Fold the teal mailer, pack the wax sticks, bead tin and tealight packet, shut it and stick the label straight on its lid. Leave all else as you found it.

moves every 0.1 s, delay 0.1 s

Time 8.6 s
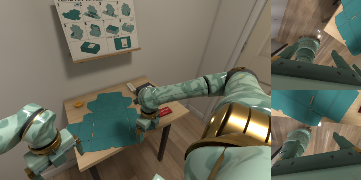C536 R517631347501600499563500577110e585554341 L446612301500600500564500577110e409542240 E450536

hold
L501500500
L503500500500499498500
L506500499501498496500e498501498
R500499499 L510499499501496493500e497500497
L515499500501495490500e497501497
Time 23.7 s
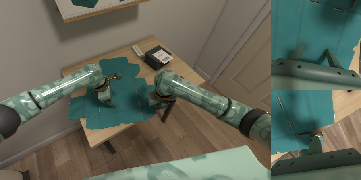C555 R529643326500600505598499520000e593594289 L475645340524597505520500402070e415578283 E490555

R494505500
R494499500
R495495501
R494489501
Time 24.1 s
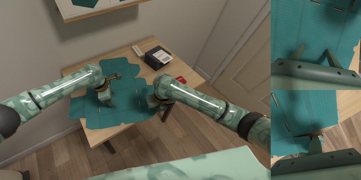C555 R528646326500600505598499520000e591595288 L475645340524597505520500402070e415578283 E490555

R492484500
R490483499
R488484499
R485487498
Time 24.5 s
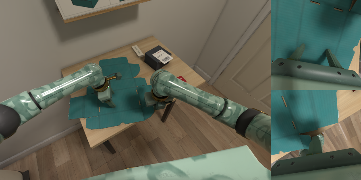C555 R525640325500600506598499520000e590594291 L475645340524597505520500402070e415578283 E490555

R482489498
R479493498
R478496497
R478501497499500502500
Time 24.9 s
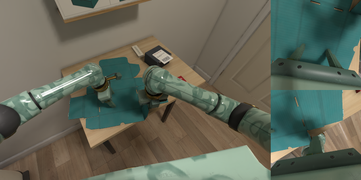C555 R518635324500600506598499520000e584593295 L475645340524597505520500402070e415578283 E490555

R478504497499500504500e485508495
R479508497499500505500
R480512497499500506500
R484515498499500506500
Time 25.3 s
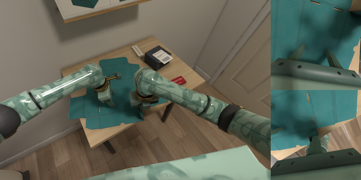C555 R509637322495600504598504520000e577596294 L475645340524597505520500402070e415578283 E490555

R487516499499500505500
R491516500499500504500
R494514500499500504500
R497510500
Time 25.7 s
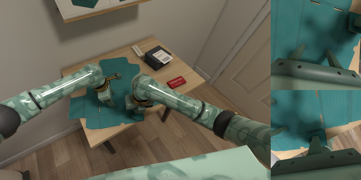C555 R503643321488599503597511520000e575599291 L475645340524597505520500402070e415578283 E490555

R499505500500500501500
R499504501
hold
hold
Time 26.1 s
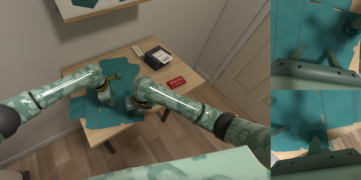C555 R502645321485599503597514520000e575600290 L475646340524597505520500402070e415578284 E490555

R503499486499500496500
R508496472498500492500 L497515498
R512494469498500490500 L498512498
R516495473499500491500 L498510499
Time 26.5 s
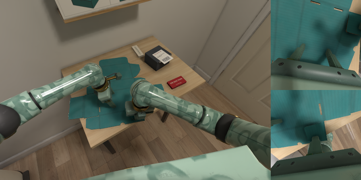C555 R505644313493600501598507519000e576600289 L475645340524597505520500402070e415578283 E490555

R521501485499500494500 L498509499
R523506497
R514502505e510499496
R504496509
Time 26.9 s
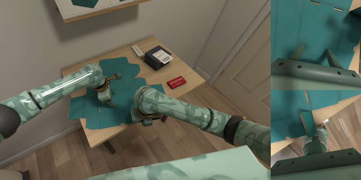C555 R513644308499600500598500519000e581600287 L475645339524597505520500402070e415578283 E490555

R499494508
R498493506
R499492506
R499490508
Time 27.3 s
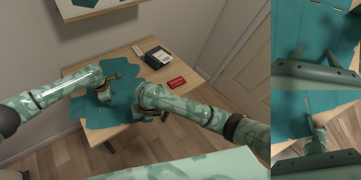C555 R513641310500600500598500519000e581599288 L475645339524597505520500402070e415578283 E490555

R498489510
R498489511500500500500
R498489513499500500500 L499511498
R497488515499500499500 L499512498
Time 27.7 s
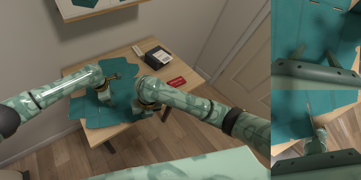C555 R513637314500600499598501519000e580597292 L474645340524597505520500402069e415578283 E490555

R496488518499500499500 L499514497
R496490520499500500500 L499515497
R496492524499500500500 L499516497
R496495527499500500500e488496509
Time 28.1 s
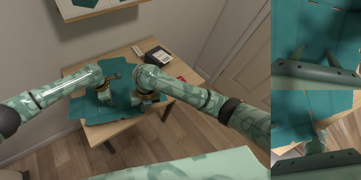C555 R511632320501600495598500519000e578592299 L474646340524597505520500402069e415578284 E490555

R496500528499500500500
R496505527499500499500
R497510524499500499500
R498512520
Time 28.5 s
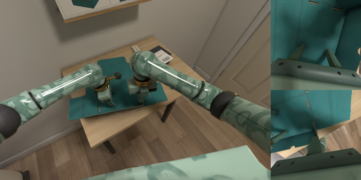C555 R509630331501600493598500519000e572589303 L474645340524597505520500402069e415578284 E490555

R500508511
R501502504
R502496501
R502492504
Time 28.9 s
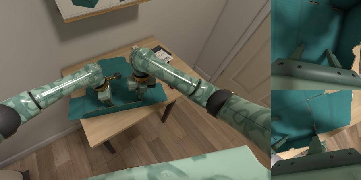C555 R508630335501600493598500519000e570589304 L474645340524597505520500402069e415578284 E490555

R506496521502499500500e498498501
R512503539504500501500e495501499
R515507546505500501500
R516507547506500500500
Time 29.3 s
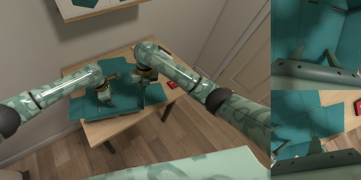C555 R512629346500600497598500519000e569588305 L474646340524597505520500402069e415578283 E490555

R515507546506500500500
R514508545506500501500
R513511541506500501500
R512515536505500500500
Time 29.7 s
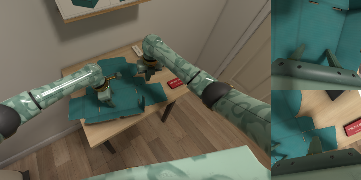C555 R518633365499600504598500519000e566585308 L474646340524597505520500402069e415578283 E490555

R507523524504500500500
R503527513
R501519505
hold
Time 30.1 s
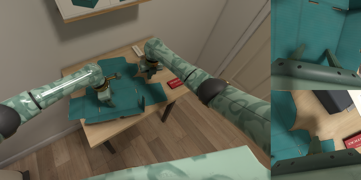C555 R521642373499600508598499519000e563582310 L474645340524597505520500402069e415578283 E490555

R499502501
hold
R499502501500499500500
R495507505500497500500 L498515497
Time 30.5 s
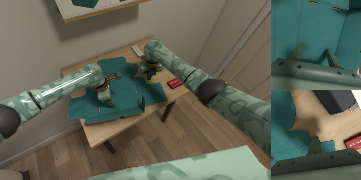C555 R521643373499600509598499519000e563583310 L474646340524597505520500402069e415578283 E490555

R491512509500496500500
R493512507
R497509503
R498506501
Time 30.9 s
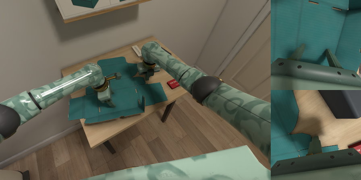C555 R519647376499600509597499523000e558581311 L474645340524597505520500402069e415578283 E490555

R495505500 L498515498
R494505500
R493504500
R493500499
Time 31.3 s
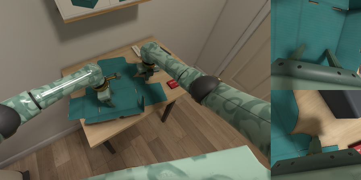C555 R518647376500600509597498523000e556581312 L474646340524597505520500402069e414578284 E490555

R493496500
R495489500
R492484500
R489483499
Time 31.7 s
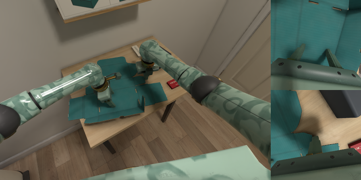C555 R517644375500600509597498523000e556581311 L474645340524597505520500402069e414578283 E490555

R486483498
R484485498
R484489498
R491494499
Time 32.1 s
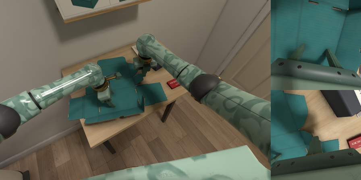C555 R513636374500600509597498523000e556580312 L474646340524597505520500402069e414578284 E490555

R501500502
R513511504
R519521506
R515526505
